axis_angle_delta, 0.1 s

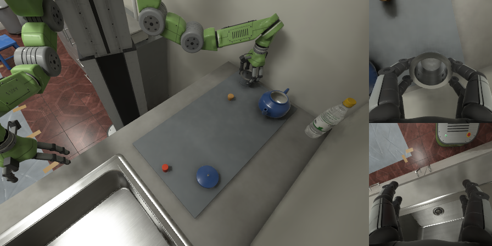R 432 -306 85, 0 0 -100, 0 100 0, 126, tips 18 -74 147, 18 74 147, -18 74 147, -18 -74 147. L 295 611 51, 0 0 -100, -99 10 0, 56, tips 19 39 146, 18 -33 146, -18 -33 146, -18 34 146. Base. Camera 790 4 652, -49 27 -83, 40 91 5

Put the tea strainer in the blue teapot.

right position: 0.0 0.0 0.0; rotation: 0.70 -0.71 -0.05 0.1
left position: -0.1 0.0 0.1; gripper: 4.2; thumb: 0.0 -0.6 0.0; index: 0.0 1.2 -0.2; middle: 0.0 1.3 -0.3; ring: 0.0 -1.3 -0.2
base: 0.0 0.0 0.0
